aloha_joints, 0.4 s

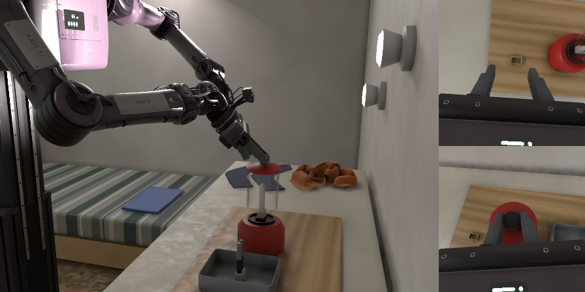R joints 34 3 -74 84 10 -65 56, 518 165 1038, 67 23 -71, 26 -96 -7, 27. L joints 14 85 -52 115 -25 -29 98, 434 367 994, 50 0 -87, 0 -100 0, 52. Torso joints 932. Camera 697 -812 1285, -28 94 -22, 96 29 0
[0.236, 1.475, -0.906, 2.010, -0.430, -0.500, 1.716, 0.47, 0.601, 0.052, -1.300, 1.467, 0.174, -1.139, 0.978, 0.24, 0.932]

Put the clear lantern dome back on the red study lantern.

[0.236, 1.478, -0.905, 2.012, -0.431, -0.500, 1.718, 0.47, 0.598, 0.060, -1.332, 1.416, 0.168, -1.074, 1.024, 0.00, 0.931]
